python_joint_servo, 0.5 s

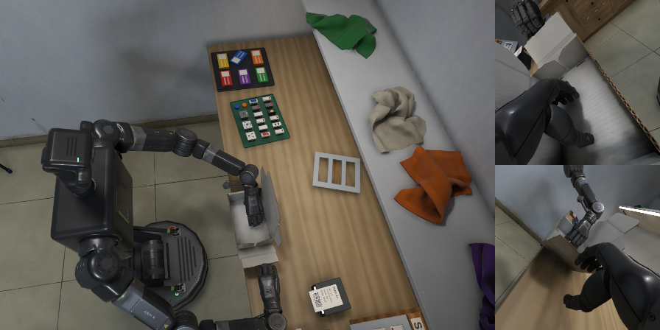R joints 47 39 -42 46 120 -83 -110, 513 -278 884, 16 44 -88, -6 90 43, 59, tips 15 10 124, 21 84 125, 4 83 125, -13 85 121, -28 87 109. L joints 52 14 -62 57 83 -61 -62, 506 11 817, 0 -1 -100, -4 100 -1, 73, tips 16 -2 125, 21 -91 125, 4 -90 126, -13 -91 122, -27 -93 108. Torso joints 375. Base. Camera 363 -472 2234, 11 46 -88, 98 -17 3
right.servo_j([0.812, 0.678, -0.735, 0.795, 2.088, -1.450, -1.925])
right.gripper.move(0.059)
right.move_thumb(0.015, 0.010, 0.124)
right.move_index(0.021, 0.084, 0.125)
right.move_middle(0.004, 0.083, 0.125)
right.move_ring(-0.013, 0.085, 0.121)
right.move_little(-0.028, 0.087, 0.109)
left.servo_j([0.901, 0.241, -1.083, 0.990, 1.456, -1.065, -1.087])
left.gripper.move(0.073)
left.move_thumb(0.016, -0.002, 0.125)
left.move_index(0.021, -0.091, 0.125)
left.move_middle(0.004, -0.090, 0.126)
left.move_ring(-0.013, -0.091, 0.122)
left.move_little(-0.027, -0.093, 0.108)
torso.move(0.375)
base.move(0.000, 0.000, 0.000)

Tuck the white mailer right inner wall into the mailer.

right.servo_j([0.833, 0.684, -0.798, 0.910, 2.083, -1.380, -1.828])
right.gripper.move(0.061)
right.move_thumb(0.015, 0.009, 0.124)
right.move_middle(0.003, 0.086, 0.126)
left.servo_j([0.885, 0.235, -1.076, 0.955, 1.471, -1.057, -1.135])
left.gripper.move(0.054)
left.move_thumb(0.015, -0.010, 0.125)
left.move_index(0.021, -0.086, 0.126)
left.move_middle(0.004, -0.089, 0.126)
torso.move(0.376)
base.move(0.000, 0.000, 0.001)
